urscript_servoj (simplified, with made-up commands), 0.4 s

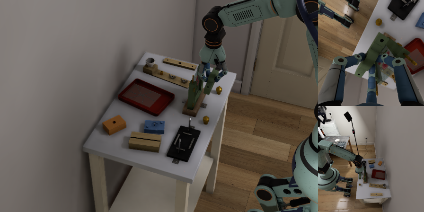R joints 5 6 106 1 58 -8, 413 -36 151, -2 0 -100, 100 5 -2, 22, tips 0 -23 146, 13 11 144, -13 11 144. Torso joints 164. Base. Camera 43 1356 1315, 28 -68 -68, -92 -39 1
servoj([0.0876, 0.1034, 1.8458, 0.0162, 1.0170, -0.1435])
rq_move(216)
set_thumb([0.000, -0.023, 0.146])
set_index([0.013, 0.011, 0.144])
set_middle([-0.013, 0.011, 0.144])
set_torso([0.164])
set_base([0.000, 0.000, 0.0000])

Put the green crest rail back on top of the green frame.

servoj([0.0780, 0.1624, 1.5420, 0.0135, 1.2920, -0.1246])
rq_move(243)
set_thumb([0.000, -0.015, 0.143])
set_index([0.010, 0.005, 0.142])
set_middle([-0.010, 0.005, 0.142])
